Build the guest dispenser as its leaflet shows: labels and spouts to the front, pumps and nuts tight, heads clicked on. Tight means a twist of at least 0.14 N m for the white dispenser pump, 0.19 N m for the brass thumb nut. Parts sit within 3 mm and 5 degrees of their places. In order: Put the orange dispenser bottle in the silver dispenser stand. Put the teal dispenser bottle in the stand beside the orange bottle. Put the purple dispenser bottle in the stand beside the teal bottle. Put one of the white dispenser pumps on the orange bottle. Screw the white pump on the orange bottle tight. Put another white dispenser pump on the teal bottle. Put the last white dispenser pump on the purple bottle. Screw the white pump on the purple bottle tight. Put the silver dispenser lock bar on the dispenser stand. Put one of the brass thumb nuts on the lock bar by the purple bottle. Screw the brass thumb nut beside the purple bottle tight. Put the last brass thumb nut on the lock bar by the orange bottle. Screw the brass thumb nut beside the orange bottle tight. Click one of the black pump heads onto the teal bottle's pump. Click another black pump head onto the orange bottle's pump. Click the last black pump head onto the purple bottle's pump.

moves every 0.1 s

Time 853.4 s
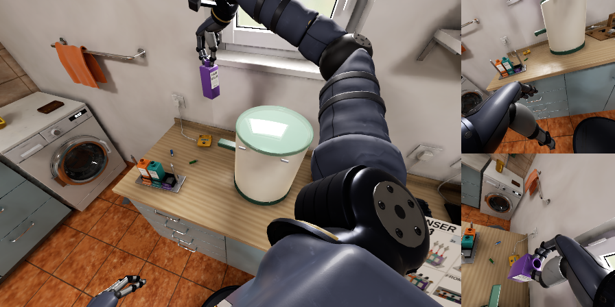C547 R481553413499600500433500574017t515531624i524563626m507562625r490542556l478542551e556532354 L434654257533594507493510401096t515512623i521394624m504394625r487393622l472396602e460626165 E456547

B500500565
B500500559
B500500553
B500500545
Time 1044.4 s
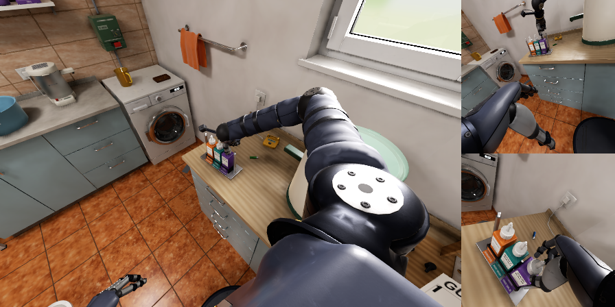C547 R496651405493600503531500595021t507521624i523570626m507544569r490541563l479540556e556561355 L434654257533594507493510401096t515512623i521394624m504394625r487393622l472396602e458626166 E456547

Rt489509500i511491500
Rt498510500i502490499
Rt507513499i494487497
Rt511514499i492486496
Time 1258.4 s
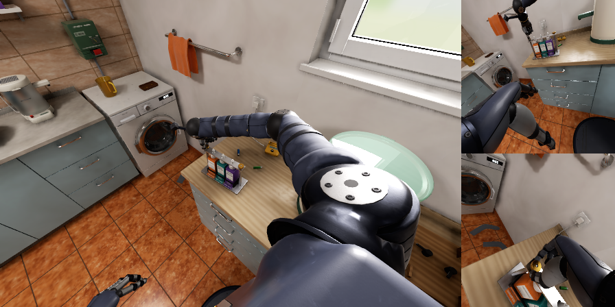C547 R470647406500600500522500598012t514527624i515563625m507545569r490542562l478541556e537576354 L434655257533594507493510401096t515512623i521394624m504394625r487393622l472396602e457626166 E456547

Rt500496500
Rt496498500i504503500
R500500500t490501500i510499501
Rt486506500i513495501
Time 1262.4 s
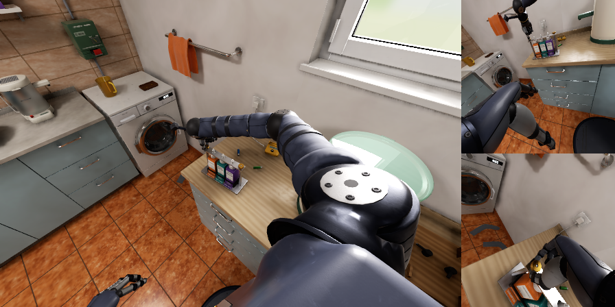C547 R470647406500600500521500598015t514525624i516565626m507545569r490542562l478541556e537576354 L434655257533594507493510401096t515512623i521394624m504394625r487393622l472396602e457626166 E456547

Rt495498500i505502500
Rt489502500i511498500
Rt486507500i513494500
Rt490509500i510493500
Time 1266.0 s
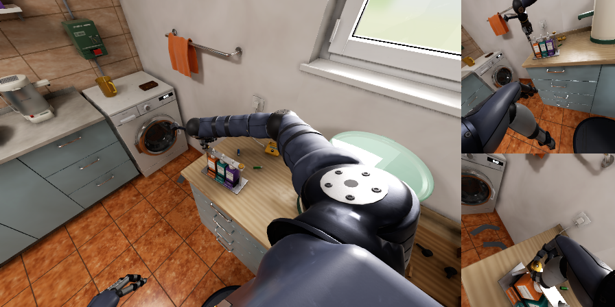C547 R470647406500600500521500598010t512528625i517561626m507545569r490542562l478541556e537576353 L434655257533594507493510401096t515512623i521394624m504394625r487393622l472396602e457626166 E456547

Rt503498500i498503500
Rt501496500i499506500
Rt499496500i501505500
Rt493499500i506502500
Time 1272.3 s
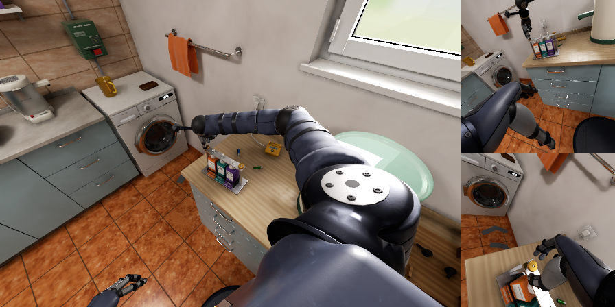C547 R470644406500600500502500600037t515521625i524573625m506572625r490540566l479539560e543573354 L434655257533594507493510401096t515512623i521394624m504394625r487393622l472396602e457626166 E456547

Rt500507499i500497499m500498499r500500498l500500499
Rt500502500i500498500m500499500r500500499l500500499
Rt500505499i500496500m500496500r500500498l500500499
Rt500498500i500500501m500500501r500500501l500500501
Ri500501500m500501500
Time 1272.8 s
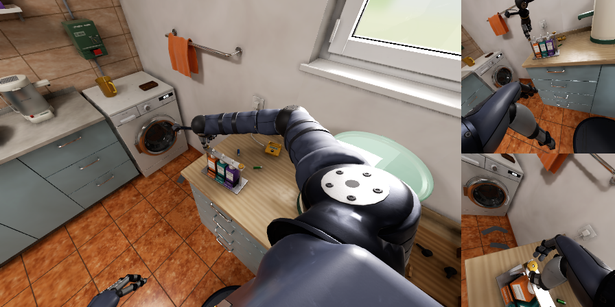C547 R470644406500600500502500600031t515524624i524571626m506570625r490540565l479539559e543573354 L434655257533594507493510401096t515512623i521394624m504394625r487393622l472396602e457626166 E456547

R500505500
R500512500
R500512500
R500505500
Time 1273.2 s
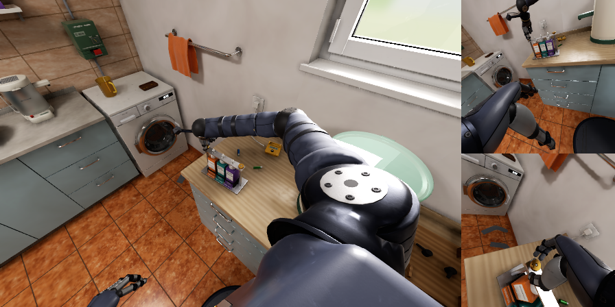C547 R470648406500600500502500600034t515523624i524572625m506571625r490540566l479539560e543575354 L434655257533594507493510401096t515512623i521394624m504394625r487393622l472396602e457626166 E456547

hold
hold
Rt500504500i500495500m500495500
Rt500511500i500488500m500488500
Rt500511500i500488500m500488500
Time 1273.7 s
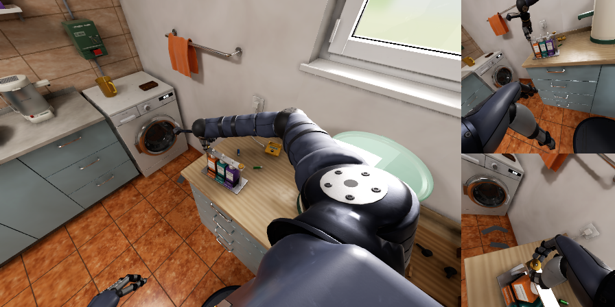C547 R470648406500600500502500600024t515527624i524566626m506566625r490540566l479539560e542575354 L434655257533594507493510401096t515512623i521394624m504394625r487393622l472396602e457626166 E456547

Rt500503500i500497500m500499500
Rt501509497i499499498m500498497r500500499l500500499
Rt502521492i498493496m500492495r500500497l501500497
Rt503530487i498487494m499487493
Rt503528488i498487495r500500497l501501497
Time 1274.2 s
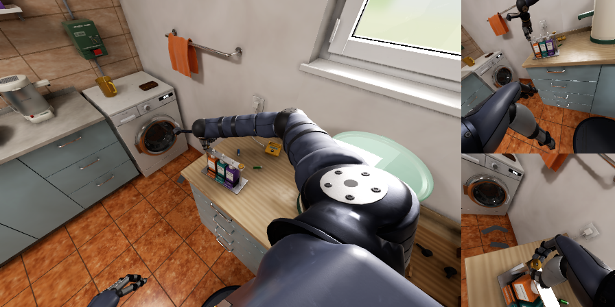C547 R470648405500600500502500600017t516531624i524563624m506563624r490540564l479539558e542575354 L434655257533594507493510401096t515512623i521394624m504394625r487393622l472396602e457626166 E456547

Rt502528488i498486495m500486494r500500497l501501497
Ri497486496r500500497
Rr500500497l500500498
Rr500500497l500500498
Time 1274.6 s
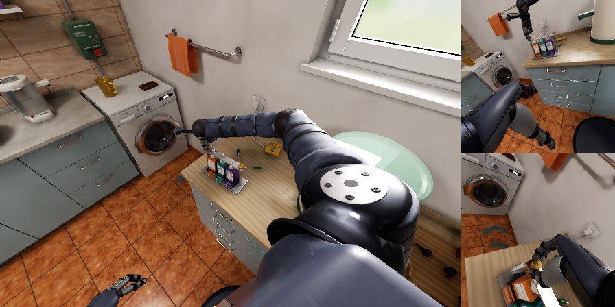C547 R470648405500600500502500600016t516532623i524562625m506563624r490540561l479540555e542575354 L434655257533594507493510401096t515512623i521394624m504394625r487393622l472396602e457626166 E456547

hold
R500499501500502500500r500501498l500501498
R501499501500508500500
R500499501500513500500
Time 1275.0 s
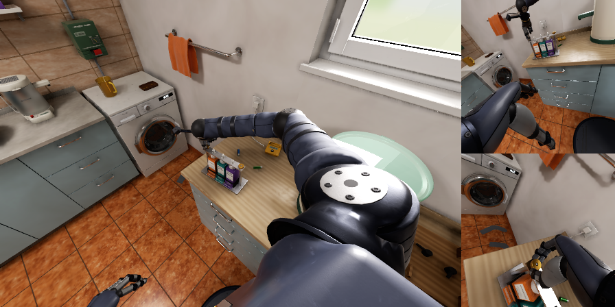C547 R470648405500600500507500600016t516531624i523562625m507562624r490541558l479541552e541576354 L434655257533594507493510401096t515512623i521394624m504394625r487393622l472396602e457626166 E456547

R500499501500516500500r500501499l500501499
R500499500500517500500e485500500
R501499500500517500500
R501499500500516500500t506529488r499501499
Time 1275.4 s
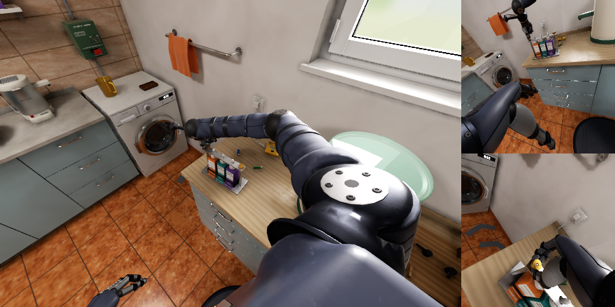C547 R470648405500600500531500595016t511531623i523561625m507563625r490542557l478542551e535576353 L434655257533594507493510401096t515512623i521394624m504394625r487393622l472396602e458626166 E456547

R501499500500516500500
R502499500500517500500
R502499500500517500500t511529488m498485493r500501499
R502499499500517499500
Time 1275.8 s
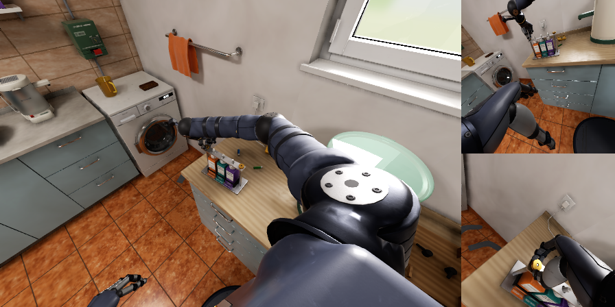C547 R470648405500600500551500586015t509532623i524560625m507563625r490542556l478542551e529578352 L434655257533594507493510401096t515512623i521394624m504394625r487393622l472396602e458626166 E456547

R502499499500517499500
R502499499500517500500
R502499499500517500500t514529488
R502499499499515500500
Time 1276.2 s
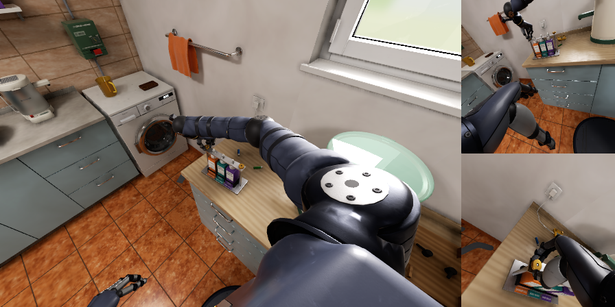C547 R470648405500600500572500569015t509532623i524560625m506563625r490543556l478542551e521580350 L434655257533594507493510401096t515512623i521394624m504394625r487393622l472396602e458626166 E456547

R502499499499509500500
R502499499500504500500
Rt516529487
hold
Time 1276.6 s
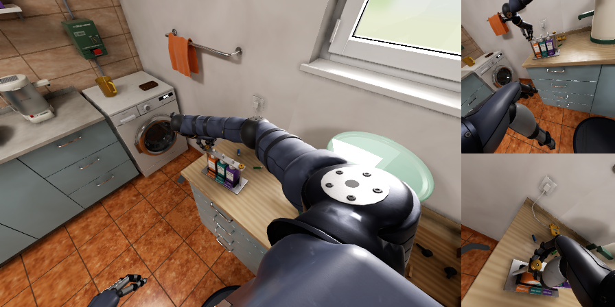C547 R470648405500600500578500563015t509532623i524560625m506563624r490543556l478542551e518580350 L434655257533594507493510401096t515512623i521394624m504394625r487393622l472396602e458626166 E456547

R501499499500500500500
hold
Rt516529488i497487495
hold
R500500500500500500500
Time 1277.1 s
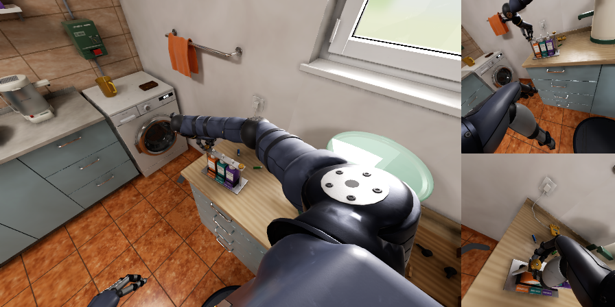C547 R470648405500600500577500564015t511532623i524561625m505563624r490543556l478542551e518580350 L434655257533594507493510401096t515512623i521394624m504394625r487393622l472396602e458626166 E456547

Rt517529487
hold
hold
Rt513526490i497487495m500487495
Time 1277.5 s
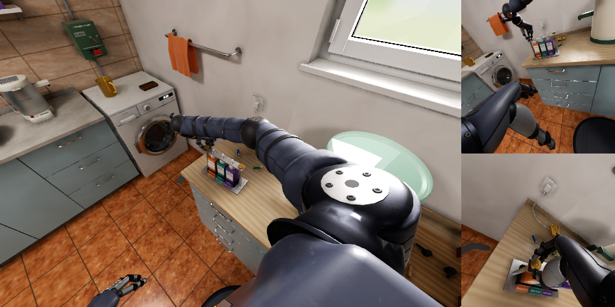C547 R470648405500600500577500564015t513532623i524561625m505563624r490543556l478542551e518580350 L434655257533594507493510401096t515512623i521394624m504394625r487393622l472396602e457626166 E456547

Rt507513497i498494498m500494498
Rt500499500i500501500m500501500
Rt500499500i500502500m500502500
R500500499t501498500i500503500m500503500
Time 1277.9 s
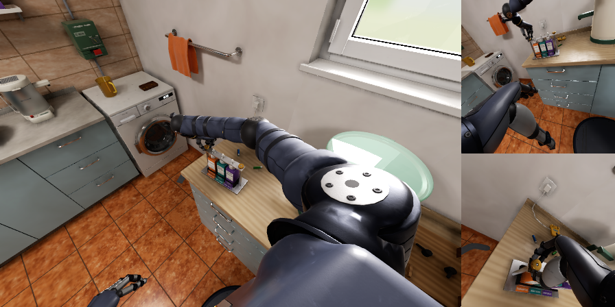C547 R470648406500600500577500564019t511529624i525562625m505565625r490543556l478542551e518580350 L434655257533594507493510401096t515512623i521394624m504394625r487393622l472396602e457626166 E456547

Rt501497500i500504500m500503500
Rt502492500i500508500m500507500r500499502l500499501
Rt502494500i499507500m501505500r500498506l501498505
Rr500499505l500499504
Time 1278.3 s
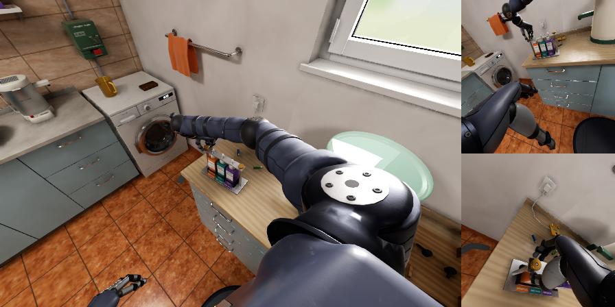C547 R470648405500600500577500564033t513523624i524570625m506571625r490541558l478540553e518580350 L434655257533594507493510401096t515512623i521394624m504394625r487393622l472396602e457626166 E456547

Rt502499500r500499503l500499503
Rr500500502l500500502
Rt501500501r500500502
Rr500500502l501500502
Rr500500502
Rr500500502l500500502
Rr500500502
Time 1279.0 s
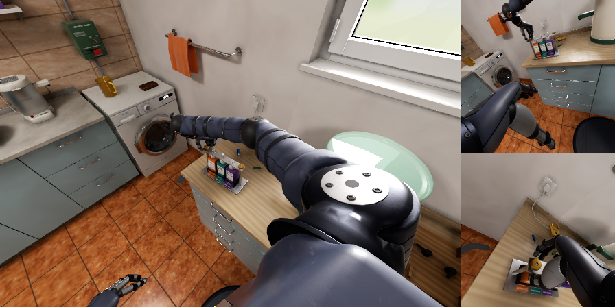C547 R470648405500600500577500564034t515522625i524572625m506571625r490541564l479540558e518580350 L434655257533594507493510401096t515512623i521394624m504394625r487393622l472396602e457626166 E456547

R503496499500499500500
R507492496500496500500r500499501
R513489492500491500500l501499501
R519488487499485500500
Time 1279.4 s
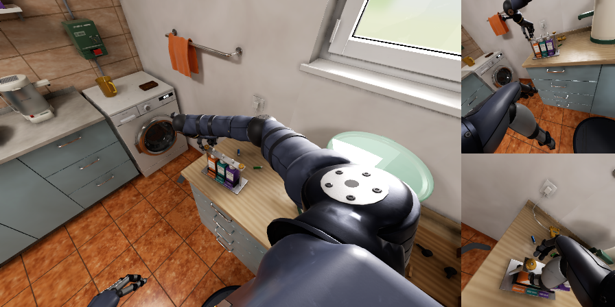C547 R473645403500600500572500569034t515522625i524572625m506571625r490540566l478539559e526579352 L434655257533594507493510401096t515512623i521394624m504394625r487393622l472396602e458626166 E456547

R526485483499479501500
R531484480499475501500
R536483477499471500500
R540484474499468500500e571474492
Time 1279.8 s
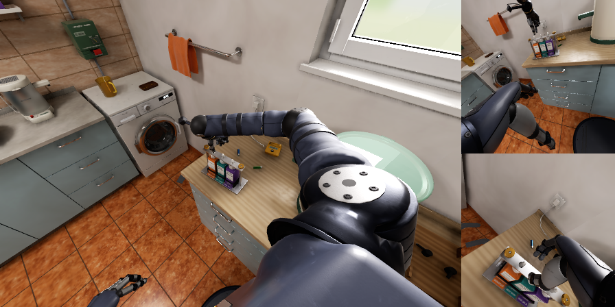C547 R486638395500600500543500590034t515522625i524572625m506571625r490540566l479539560e552573353 L434655257533594507493510401096t515512623i521394624m504394625r487393622l472396602e457626166 E456547

R544489470500467500500e571470485
R545494467500468500500
R542503467499472500500
R536514470499478500500
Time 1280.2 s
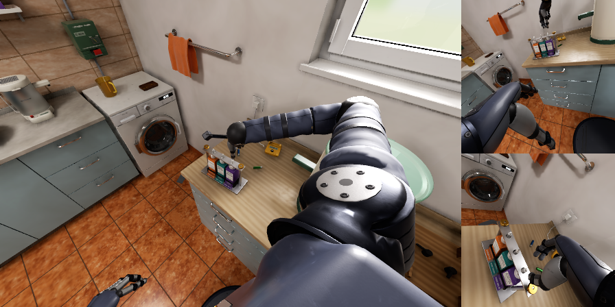C547 R504635382500600500497500600034t515522625i524572625m506571625r490540566l479539560e581561344 L434655257533594507493510401096t515512623i521394624m504394625r487393622l472396602e457626166 E456547

R524520479500486500500
R512521489500494500500
R503515496
R501507499
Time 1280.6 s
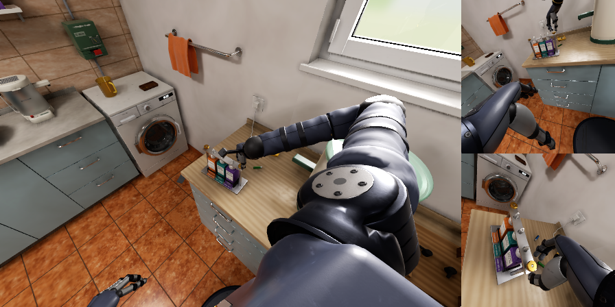C547 R511643375500600500484500599034t515522625i524572625m506571625r490540566l479539560e587558341 L434655257533594507493510401096t515512623i521394624m504394625r487393622l472396602e457626166 E456547

hold
R501500500
hold
hold
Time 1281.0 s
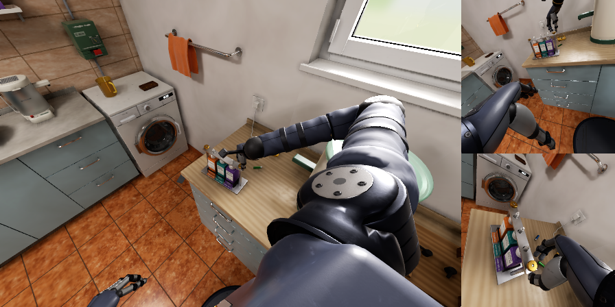C547 R512644376500600500485500599034t515522625i524572625m506571625r490540566l479539560e587558341 L434655257533594507493510401096t515512623i521394624m504394625r487393622l472396602e457626166 E456547

hold
hold
R499504500
R500508501
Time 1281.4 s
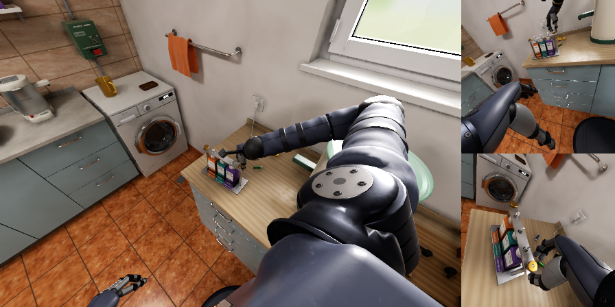C547 R512644376500600500485500599034t515522625i524572625m506571625r490540566l479539560e587559340 L434655257533594507493510401096t515512623i521394624m504394625r487393622l472396602e457626166 E456547

R500509500
R500507500
R500504501
hold
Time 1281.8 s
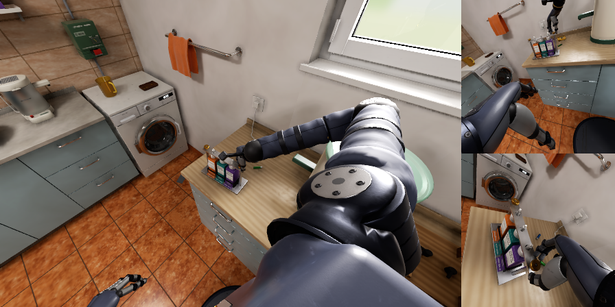C547 R511648376500600500485500599034t515522625i524572625m506571625r490540566l479539560e586560341 L434655257533594507493510401096t515512623i521394624m504394625r487393622l472396602e457626166 E456547

hold
hold
Rt500509500i500493501m500493501
Rt500513500i500489501m500489501
Rt500512500i500488500m500488500
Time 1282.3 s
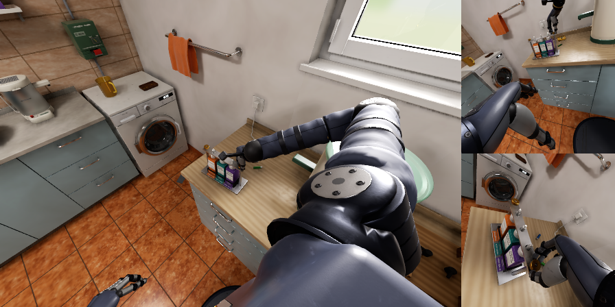C547 R511648376500600500485500599023t515527625i524566626m506565626r490540566l479539560e586560341 L434655257533594507493510401096t515512623i521394624m504394625r487393622l472396602e457626166 E456547

Rt500504499i500499499m500500499
Rt502513495i499498498m500498497r500501498l500501498
Rt503525490i498493496m499493495r500500497l500500497
Rt503530487i498488495m499489494r500500497l501500497
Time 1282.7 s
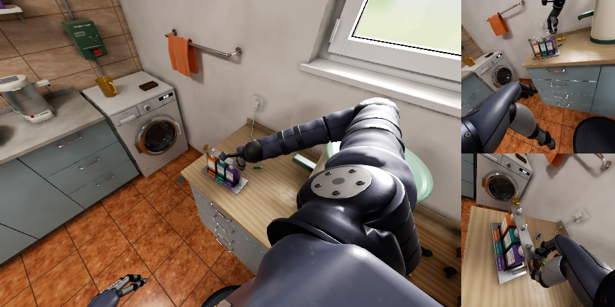C547 R511648375500600500485500599017t515531624i523563625m506563624r490540564l479539557e586560341 L434655257533594507493510401096t515512623i521394624m504394625r487393622l472396602e457626166 E456547

Rr500500497l501501497
Rt503530487i498485495m500487495r500500497l501501498
Rr500500497l500500498
Rr500500497l500500498
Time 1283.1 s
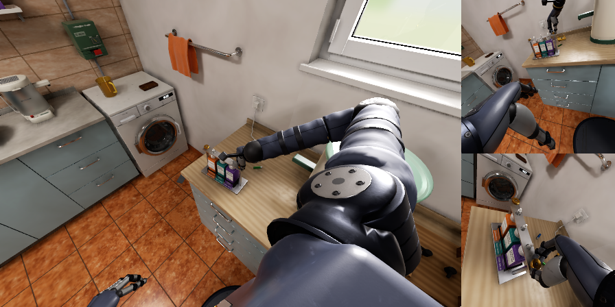C547 R511648376500600500485500599016t515531624i524563625m506562624r490540560l479540554e586560341 L434655257533594507493510401096t515512623i521394624m504394625r487393622l472396602e457626166 E456547

Rl500500498
Rr500501497l500501498
R500499502500504500500
R500499502500510500500
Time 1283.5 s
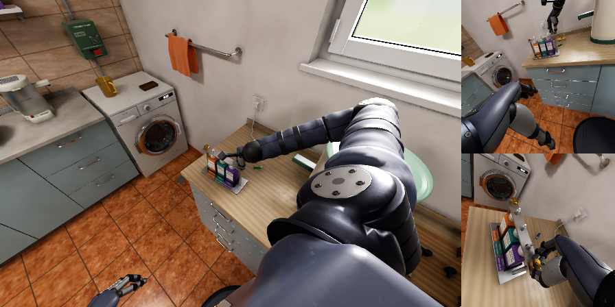C547 R511648376500600499487501599016t515531624i524562625m506562624r490541557l479541552e585561341 L434655257533594507493510401096t515512623i521394624m504394625r487393622l472396602e457626166 E456547

R500499502501515500500t502530487i498486495r499501499l500501499
R500499502501517500500
R500499502500517500500
R500499502500517499500t507531487i497488496r500502499
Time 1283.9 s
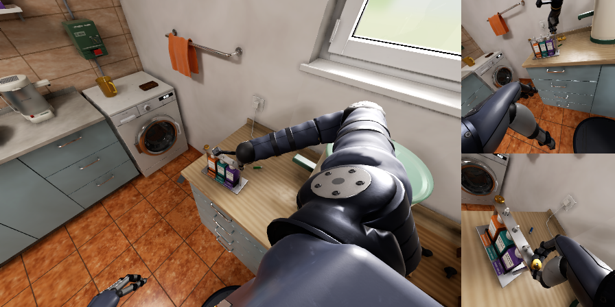C547 R511648375500600500513500599015t510532624i525561624m507563625r490542556l478542551e582564343 L434655257533594507493510401096t515512623i521394624m504394625r487393622l472396602e457626166 E456547

R501499502500517499500
R501499501500517500500
R502499501501517500500
R502499501500517500500t512530487m499485493e487504506
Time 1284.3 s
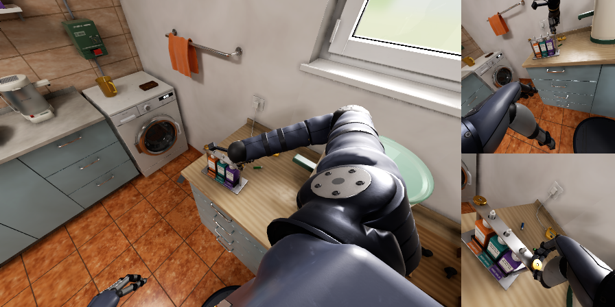C547 R511648375500600500537500593015t508532623i524560624m507564625r490543556l478542551e577568345 L434655257533594507493510401096t515512623i521394624m504394625r487393622l472396602e458626166 E456547

R502499501500517499500
R502499501500517499500t514530487m498484493
R502499501500518500500
R502499501500518500500t515531487
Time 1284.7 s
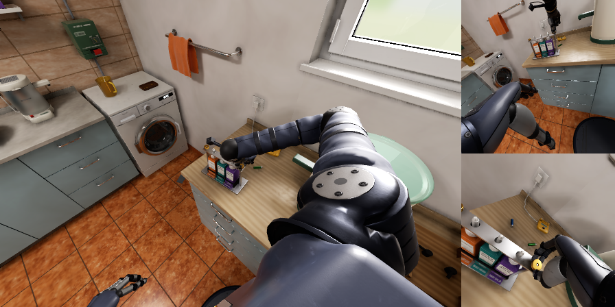C547 R511648375500600500556500583014t508532623i524560624m505563625r490543556l478542551e572570347 L434655257533594507493510401096t515512623i521394624m504394625r487393622l472396602e458626166 E456547

R502499501500514499500
Rt517531487i497487495m501488494
R500499501500502500500
hold
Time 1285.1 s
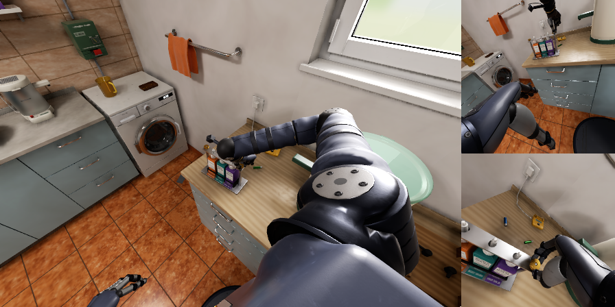C547 R512648375501600500565500576014t510532624i524562625m507560624r490543556l478542551e569572348 L434655257533594507493510401096t515512623i521394624m504394625r487393622l472396602e457626166 E456547

R499499502
Rt509516495i498493498m499494498
Rt499500500i500499500m499500500
Rt500499500i500501500m500501500
Rt501498500i500503500m500503500
Rt502497500i500504500m501504500
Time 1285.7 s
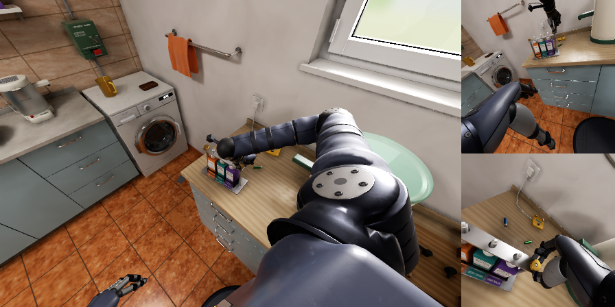C547 R512648375501600500566500576018t508529624i524563625m506562624r490543556l478542551e569571348 L434655257533594507493510401096t515512623i521394624m504394625r487393622l472396602e457626166 E456547

Rt504492500i500508500m500509500r500499502l500499501
Rt506492500i500506500m500507500r500496503l500498504
Rt505495500m500505501r500499505l500499503
Rt503499500r500499503l501499505
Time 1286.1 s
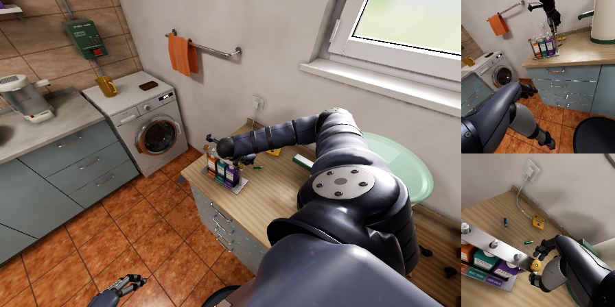C547 R511647376500600500566500575035t514521624i524570625m506570625r490540559l478540554e569571348 L434655257533594507493510401096t515512623i521394624m504394625r487393622l472396602e457626166 E456547

Ri499501500r500500502
Rt500501500r500501504l501499504
Rr500501504l500500502
Rl500500502
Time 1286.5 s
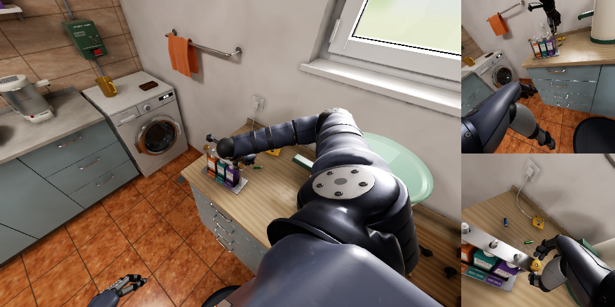C547 R511647376500600500566500575035t515522624i523571625m507571625r490541564l479539559e569571348 L434655257533594507493510401096t515512623i521394624m504394625r487393622l472396602e457626166 E456547

Rr500499501
Rr500499501
R501494500
R502484502
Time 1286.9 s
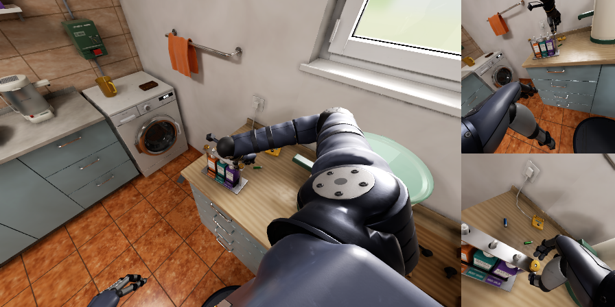C547 R512646376500600500566500575035t515522624i523571625m507571625r490541565l478539560e570571348 L434655257533594507493510401096t515512623i521394624m504394625r487393622l472396602e457626166 E456547

R505473507r500500501
R510465513500499500500
R516458519500497500500
R521451525500497499500
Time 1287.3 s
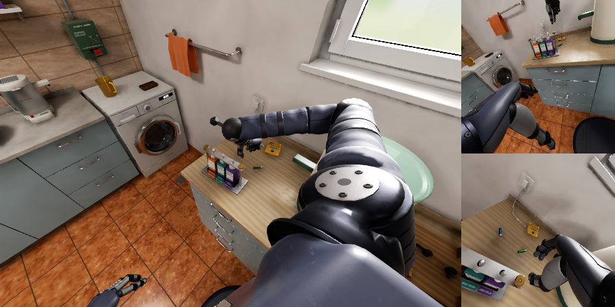C547 R516632381500600500564500577035t515522624i523571625m507571625r490541566l478539560e576564347 L434655257533594507493510401096t515512623i521394624m504394625r487393622l472396602e457626166 E456547

R525446529499496499500
R526443530499496500500
R526443529500496500500
R526443528501496500500
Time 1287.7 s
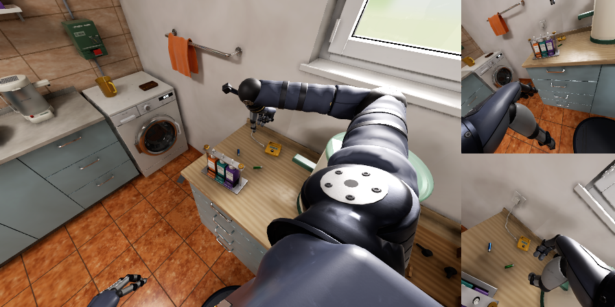C547 R528604395501600499559500581035t515522624i523571625m507571625r490541566l478539560e586554342 L434655257533594507493510401096t515512623i521394624m504394625r487393622l472396602e457626166 E456547

R525446527501496500500
R524450525501497500500
R521457521500497500500
R516466516
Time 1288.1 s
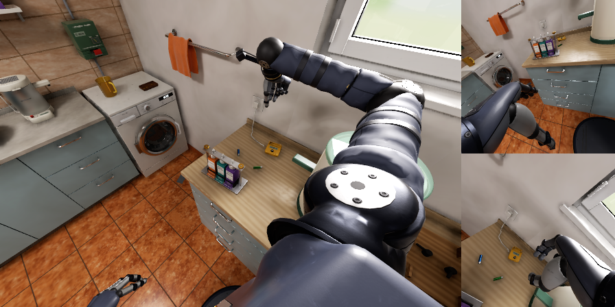C547 R537586405500600499555500584035t515522624i523571625m507571625r490541566l478539560e589550339 L434655257533594507493510401096t515512623i521394624m504394625r487393622l472396602e457626166 E456547

R510479510501499500500
R503491504
R500498500
hold
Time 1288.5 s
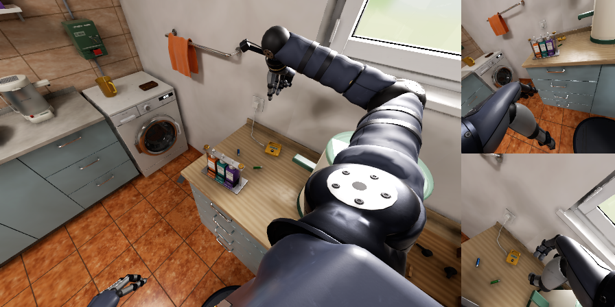C547 R540580407500600500554500584035t515522624i523571625m507571625r490541566l478539560e590549339 L434655257533594507493510401096t515512623i521394624m504394625r487393622l472396602e457626166 E456547

hold
hold
B500500499
B500500494
B500500483
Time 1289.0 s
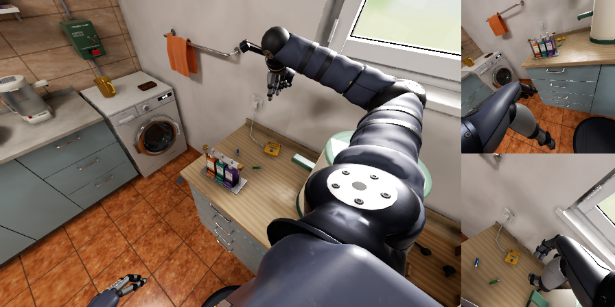C547 R540580407500600500554500584035t515522624i523571625m507571625r490541566l478539560e589549339 L434655257533594507493510401096t515512623i521394624m504394625r487393622l472396602e458626166 E456547

B500500469
R503500500 B500500457
B500500448
L501500501 B500500440
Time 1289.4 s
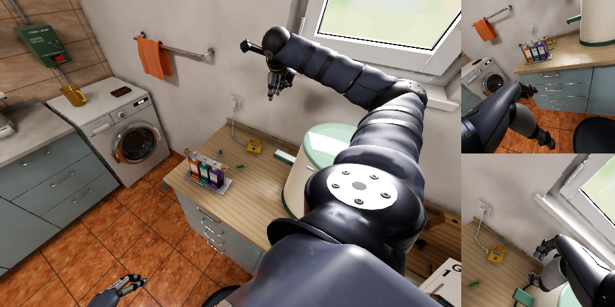C547 R540580407500600500554500584035t515522624i523571625m507571625r490541566l478539560e587549340 L434655257533594507493510401096t515512623i521394624m504394625r487393622l472396602e459626165 E456547

L501500501 B500500432
R501499499 B500500427
B500500424
B500500424
